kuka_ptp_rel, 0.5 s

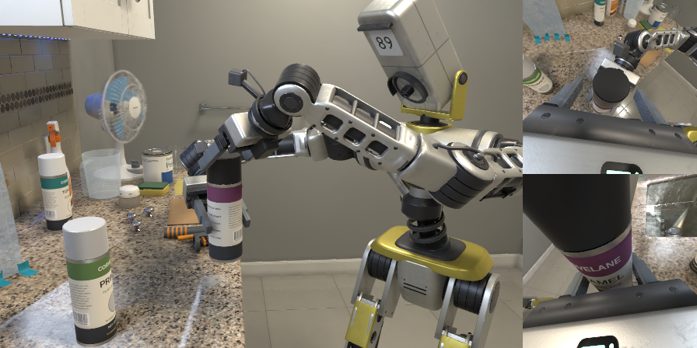R joints 64 68 -58 102 -53 47 -50, 504 -193 153, 39 83 -41, 91 -42 0, 66. L joints 94 -10 -52 46 -82 80 -38, 501 -190 278, -7 -77 -63, -100 9 0, 92. Torso joints 400. Camera 1041 359 464, -73 -63 -27, -66 76 0

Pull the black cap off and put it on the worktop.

R: GRIP(55.7)
L: PTP_REL {A1 -1.19, A2 -2.86, A3 -1.32, A4 -2.03, A5 -0.96, A6 -2.56, A7 -0.83}
